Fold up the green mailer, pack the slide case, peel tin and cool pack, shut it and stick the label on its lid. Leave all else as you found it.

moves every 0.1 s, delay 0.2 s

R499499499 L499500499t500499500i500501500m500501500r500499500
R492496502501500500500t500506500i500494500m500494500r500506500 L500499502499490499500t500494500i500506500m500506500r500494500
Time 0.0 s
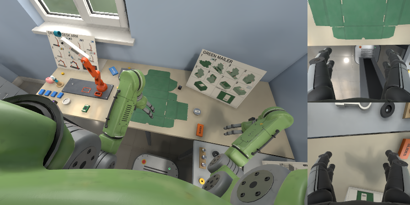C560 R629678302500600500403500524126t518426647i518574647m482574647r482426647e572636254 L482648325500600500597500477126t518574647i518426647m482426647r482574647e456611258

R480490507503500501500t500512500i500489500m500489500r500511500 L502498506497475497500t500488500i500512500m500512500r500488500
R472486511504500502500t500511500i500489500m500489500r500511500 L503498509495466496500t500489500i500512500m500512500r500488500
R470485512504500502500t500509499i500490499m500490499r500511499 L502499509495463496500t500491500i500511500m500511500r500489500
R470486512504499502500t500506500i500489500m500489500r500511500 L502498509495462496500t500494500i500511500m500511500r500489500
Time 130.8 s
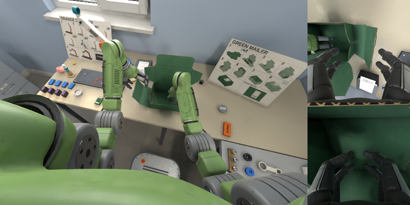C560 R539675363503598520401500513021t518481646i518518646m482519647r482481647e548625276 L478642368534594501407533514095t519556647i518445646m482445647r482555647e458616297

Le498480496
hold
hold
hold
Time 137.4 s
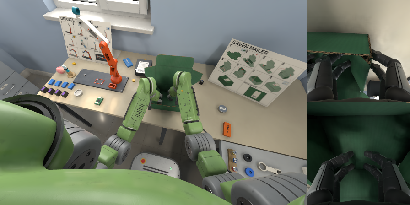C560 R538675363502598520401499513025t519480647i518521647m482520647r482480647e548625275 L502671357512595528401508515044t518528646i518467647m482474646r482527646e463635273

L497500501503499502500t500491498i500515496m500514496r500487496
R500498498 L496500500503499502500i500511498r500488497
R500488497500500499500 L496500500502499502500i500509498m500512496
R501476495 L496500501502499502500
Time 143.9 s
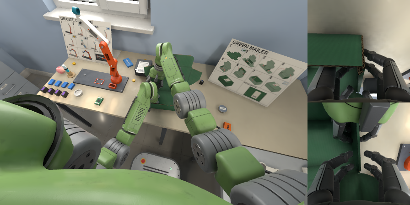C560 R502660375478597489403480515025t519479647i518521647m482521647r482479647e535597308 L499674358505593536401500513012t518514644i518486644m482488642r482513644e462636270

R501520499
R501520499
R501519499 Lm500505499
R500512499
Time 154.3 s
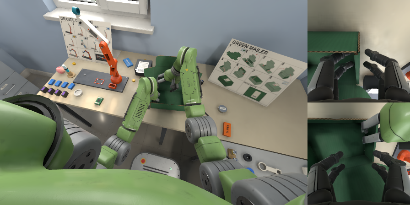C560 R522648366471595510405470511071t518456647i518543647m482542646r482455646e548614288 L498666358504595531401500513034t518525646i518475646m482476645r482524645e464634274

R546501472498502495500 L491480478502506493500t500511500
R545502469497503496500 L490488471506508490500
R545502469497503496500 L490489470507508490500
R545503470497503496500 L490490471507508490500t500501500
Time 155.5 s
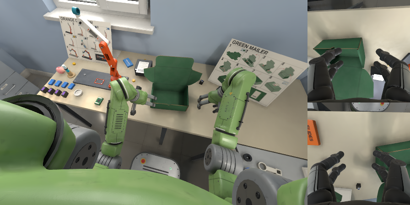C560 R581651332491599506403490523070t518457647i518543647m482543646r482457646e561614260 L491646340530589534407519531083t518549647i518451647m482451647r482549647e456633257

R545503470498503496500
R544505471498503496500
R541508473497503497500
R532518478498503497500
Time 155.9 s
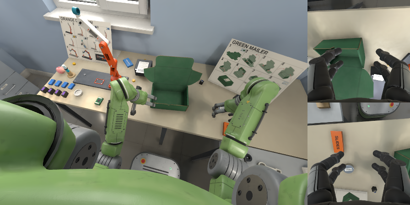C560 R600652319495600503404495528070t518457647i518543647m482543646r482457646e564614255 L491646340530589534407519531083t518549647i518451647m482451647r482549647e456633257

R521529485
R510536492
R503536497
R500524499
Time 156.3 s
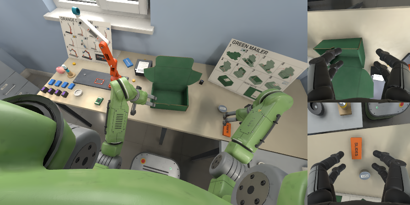C560 R613660310498600501405498532070t518457647i518543647m482543646r482457646e566618253 L491646340530589534407519531083t518549647i518451647m482451647r482549647e456633257

R499509499500500499500
hold
R499499499
hold
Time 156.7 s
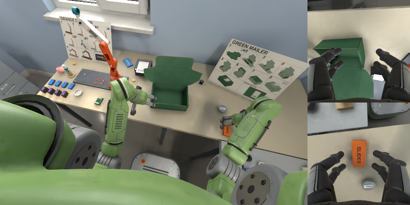C560 R614671310499600500405499532070t518457647i518543647m482543646r482457646e565623252 L491646340530589534407519531083t518549647i518451647m482451647r482549647e456633257

hold
hold
L499500500
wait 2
L499499499
hold
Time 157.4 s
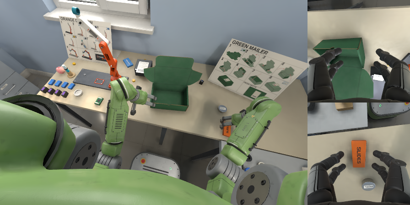C560 R614671310499600500405499532070t518457647i518543647m482543646r482457646e565623252 L491646340530589534407519531083t518549647i518451647m482451647r482549647e456633257

R499502499t500505500i500495500m500495500r500505500
R499509498500501500500
R500514498t500505500i500495500m500495500r500505500
R500515499t500505500i500495500m500495500r500505500
R500511499t500505500i500495500m500495500r500505500
R499505499t500505500i500495500m500495500r500505500
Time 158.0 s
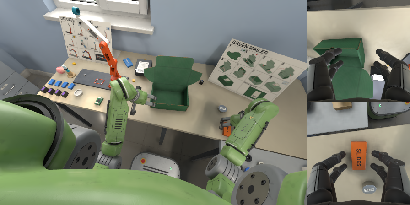C560 R614674309499600500405499533061t518461647i518539647m482538646r482461646e565625252 L491646340530589534407519531083t518549647i518451647m482451647r482549647e456633257

Rt500505500i500495500m500495500r500505500
Rt500505500i500495500m500495500r500505500
Rt500505500i500495500m500495500r500505500
R500500500t500505500i500495500m500495500r500505500
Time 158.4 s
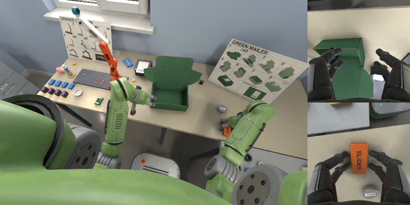C560 R614677309499600500405499533050t518467647i518533647m482533647r482466646e565626251 L491646340530589534407519531083t518549647i518451647m482451647r482549647e456633257

Rt500506500i500495500m500495500r500505500
Rt500506500i500495500m500495500r500505500
R499492499t500501500i500495500m500495500r500505500
R499478499i500500499m500500499r500505500
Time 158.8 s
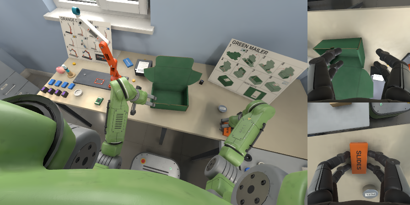C560 R614677309499600500405499533039t518473647i518528647m482528647r482471646e565626252 L491646340530589534407519531083t518549647i518451647m482451647r482549647e456633257

R500462499t500505498i500493498m500494498r500505499
R500451499t500511497i500488497m500488497r500511497
R500456499t500514496i500481495m500481495r500516495
R499475500m500482495r500516495
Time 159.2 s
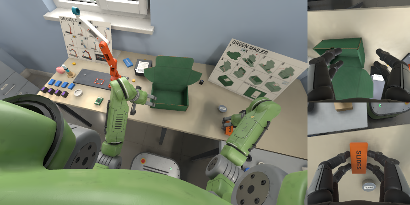C560 R614669309500600501405499533037t518474647i518527647m482527646r482474647e565623252 L491646340530589534407519531083t518549647i518451647m482451647r482549647e456633257

hold
R500499500i500483495
hold
R492496504
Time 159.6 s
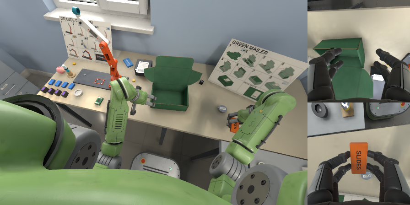C560 R614657309499600500405499533035t518475647i518526646m482525646r482474646e566617253 L491646340530589534407519531083t518549647i518451647m482451647r482549647e456633257

R475490515500498500500
R461487524500497500500
R455490528500496500500
R454495528500496500500
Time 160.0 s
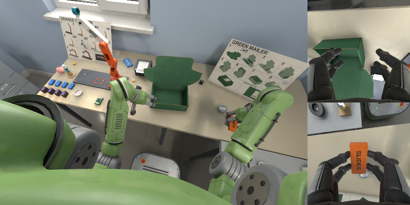C560 R610656312499600500405499532035t518475647i518526646m482525646r482474646e565616254 L491646340530589534407519531083t518549647i518451647m482451647r482549647e456633257

R455498528500497500500
R456499528501497501500
R455499528501496501500
R455499528501496501500
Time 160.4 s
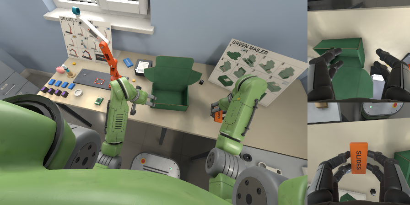C560 R591653325500600500404500527035t518475647i518526646m482525646r482474646e562615258 L491646340530589534407519531083t518549647i518451647m482451647r482549647e456633257

R455498529501497501500
R455498529501497501500
R455499529501496501500
R455499528501496501500
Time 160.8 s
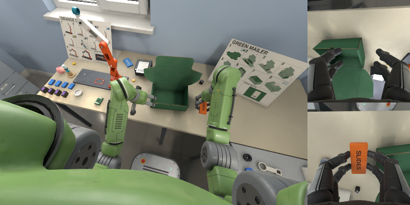C560 R572653337500600500402500522035t518475647i518526646m482525646r482474646e558616266 L491646340530589534407519531083t518549647i518451647m482451647r482549647e456633257

R455498528501496500500
R455498529501497500500
R456498529501497501500
R460504526501497501500
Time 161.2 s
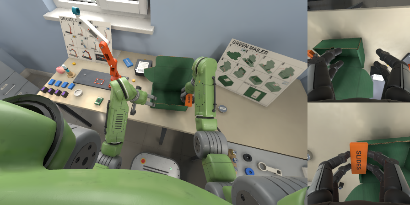C560 R553653349500600500401500516035t518475647i518526646m482525646r482474646e553615276 L491646340530589534407519531083t518550647i518451647m482451647r482549647e456633257

R469515519501497501500
R480526512
R492534505
R499536501
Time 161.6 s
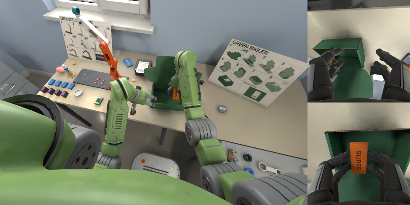C560 R536656360500600499401500512035t518475647i518526646m482525646r482474646e546615287 L491646340530589534407519531083t518550647i518451647m482451647r482549647e456633257

R502533499
R502527499
R502520499
R501512499
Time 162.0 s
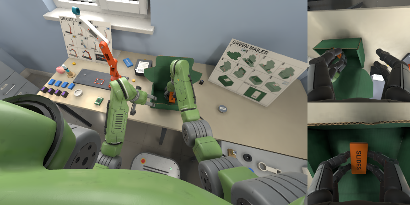C560 R533670362500600500401500511035t518475647i518526646m482525646r482474646e545621287 L491646340530589534407519531083t518550647i518451647m482451647r482549647e456633257

hold
hold
hold
hold
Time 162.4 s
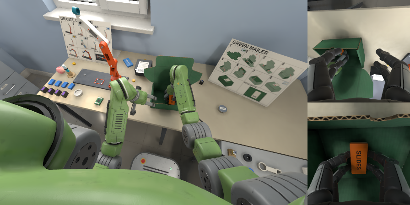C560 R534676361499600500401499511035t518475647i518526646m482525646r482474646e546623286 L491646340530589534407519531083t518550647i518451647m482451647r482549647e456633257

Rt500507498i500490498m500491498r500509498
Rt500501500i500499500m500499500r500501500
R500497499t500499500i500501500m500501500r500499500
R500493499t500498500i500501500m500501500r500498500
R500476497t500498500i500502500m500502500r500498500
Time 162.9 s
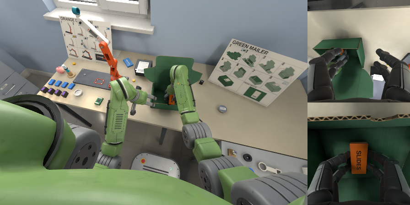C560 R534676361499600500401499511036t518475647i518527647m482526647r482474647e546623286 L491646340530589534407519531083t518550647i518451647m482451647r482549647e456633257

R500458496t500498500i500502500m500502500r500498500
R500448495t500492500i500507500m500507500r500493500
R503451494500499500500t500487500i500512500m500512500r500488500
R521469492499495500500t500484500i500515500m500516500r500484500
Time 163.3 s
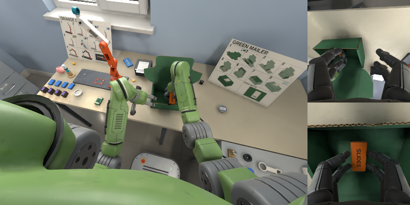C560 R534667361499600501401499511041t518472647i518529647m482528647r482471647e546621286 L491646340530589534407519531083t518550647i518451647m482451647r482549647e456633257

R542489490499490499500r500489500
R553499489499488500500
R555500489499488500500
R554500489499488499500
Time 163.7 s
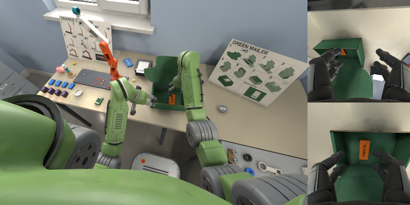C560 R543653358499600501400499504070t518456647i518543647m482542647r482457647e550615284 L491646340530589534407519531083t518550647i518451647m482451647r482549647e457633257

R553499489500488499500
R553499489500488499500
R553500489499488499500
R553500489499488499500
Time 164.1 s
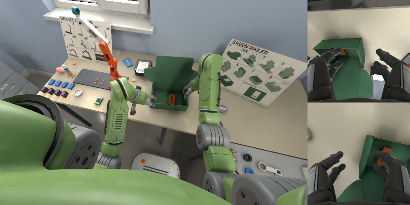C560 R565653354499600501401499486074t518455647i518545647m482545647r482456647e558614280 L491646340530589534407519531083t518550647i518451647m482451647r482549647e456633257

R553499489500488500500
R553499489500488500500
R552499489500489499500
R551501489500489499500
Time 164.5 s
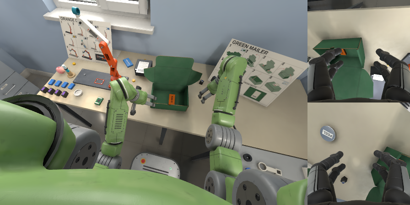C560 R588653349498600500405498469074t518455647i518545647m482545647r482456647e566612279 L491646340530589534407519531083t518550647i518451647m482451647r482549647e456633257

R548505490500489499500
R538517492501491499500
R525528494501494499500
R511536497
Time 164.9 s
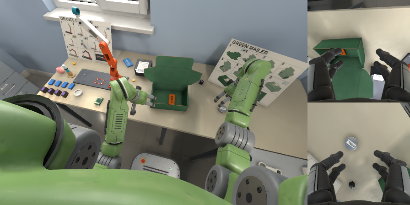C560 R610654345498600499412498453074t518455647i518545647m482545647r482456647e575610279 L491646340530589534407519531083t518550647i518451647m482451647r482549647e456633257

R502536499
R498523499
R498508499
hold
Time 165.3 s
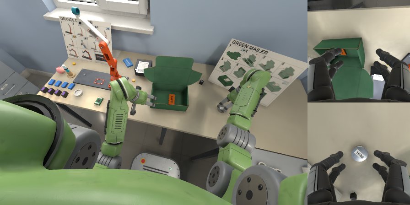C560 R617668344499600499415499448074t518455647i518545647m482545647r482456647e578615279 L491646340530589534407519531083t518550647i518451647m482451647r482549647e456633257

hold
R499499500
hold
R499503499t500504500i500495500m500495500r500505500
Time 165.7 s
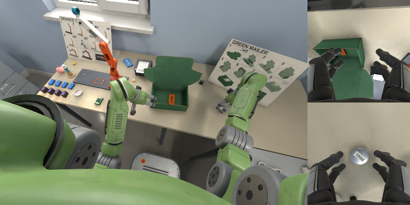C560 R617671344499600500414499448074t518455647i518545647m482545647r482456647e577617278 L491646340530589534407519531083t518550647i518451647m482451647r482549647e456633257

R499509497
R499514497t500504500
R499515498t500505500i500495500m500495500r500505500
R499511499i500495500m500495500r500505500
R500504500t500505500i500495500m500495500r500505500
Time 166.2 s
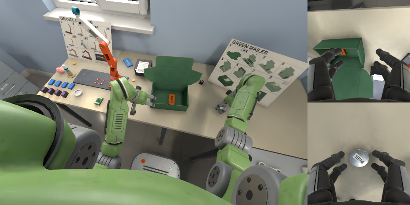C560 R617674343499600500414499448066t518458647i518541647m482541647r482460647e577618278 L491646340530589534407519531083t518550647i518451647m482451647r482549647e456633257

Rt500505500i500495500m500495500r500505500
R499500499t500505500i500495500m500495500r500505500
Rt500506500i500495500m500495500r500505500
Rt500506500i500494500m500495500r500505500
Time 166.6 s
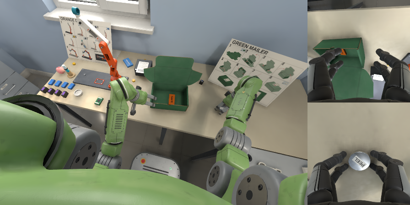C560 R617677343499600500414499448056t518464647i518536647m482536647r482464647e577619278 L491646340530589534407519531083t518550647i518451647m482451647r482549647e456633257

Rt500506500i500494500m500495500r500505500
Rt500506500i500494500m500494500r500505500
R500491499t500506500i500494500m500494500r500505500
R500476499t500501500i500498500m500499500r500506500
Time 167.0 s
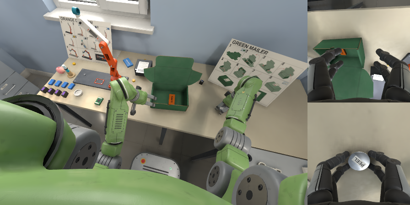C560 R616677343499600500414499448043t518471647i518530647m482530647r482469647e577619278 L491646340530589534407519531083t518550647i518451647m482451647r482549647e456633257

R500460499t500503499i500498499m500498499r500501499
R499450499t500507498i500491498m500491498r500507498
R499457499t500512496i500484495m500484495r500513496
R499478500t500514496i500480494m500480494r500517495
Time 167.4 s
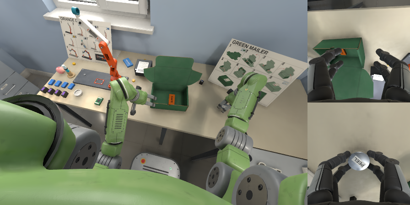C560 R616668343499600500414500448040t518473647i518528647m482529647r482473647e577616277 L491646340530589534407519531083t518550647i518451647m482451647r482549647e456633257

R500494500
R500499500i500482495m500482495
Rt500511497i500485496m500485496r500514497
R489496502500496500500t500510497i500488497m500488497r500511497
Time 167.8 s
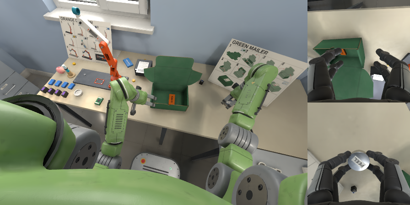C560 R616657343499600500414500448036t519474647i518526646m482526646r482474646e578611279 L491646340530589534407519531083t518550647i518451647m482451647r482549647e456633257

R470489506500488500500
R455487510500483500500
R449491511500481500500i500487497m500487497r500512497
R448495512500481500500t500512497i500485496m500485496r500514496
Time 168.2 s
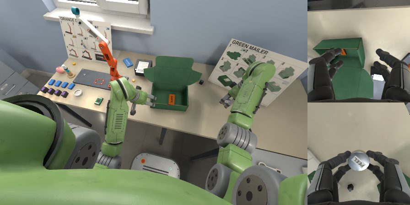C560 R611656345499600500419499442036t519474647i518526647m482526646r482474646e575611279 L491646340530589534407519531083t518550647i518451647m482451647r482549647e456633257

R449497512500481500500t500510497i500487496m500487496r500512497
R449498512500481501500r500511497
R449499511499481501500r500512497
R449499512500481500500m500488497r500511497
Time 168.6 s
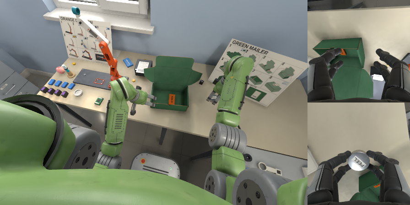C560 R590653350500600500438500422036t519475647i518526647m482526646r482474646e567610279 L491646340530589534407519531083t518550647i518451647m482451647r482549647e456633257

R449498512500481500500
R448499511500481501500
R449499511500481501500t499510497m500487497r500512497
R455505510501483501500t499511497i501485496m501485496r501514496
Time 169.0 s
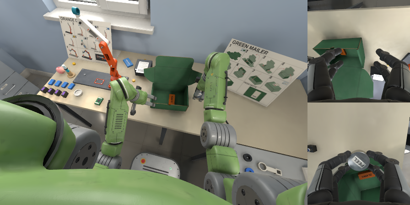C560 R568653355500600499462499407036t519474647i518526646m482526646r482474646e558609282 L491646340530589534407519531083t518550647i518451647m482451647r482549647e456633257

R464515508501487501500t499512496i501483495m501483495r501515495
R478527504500492501500t500513496i501482495m501482495r501516495
R491535501i501482495m501482495
R499537499i501482495m501482495r501516496
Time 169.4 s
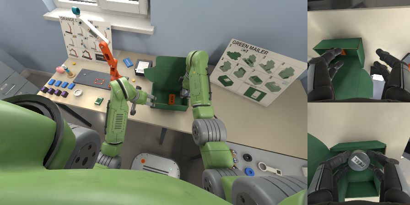C560 R549656360500600499486499401036t519475647i518526646m482526646r482474646e552609285 L491646340530589534407519531083t518550647i518451647m482451647r482549647e456633257

R502533499i501482495m501482495r501516496
R502526499
R501519499
R500511499501500500500
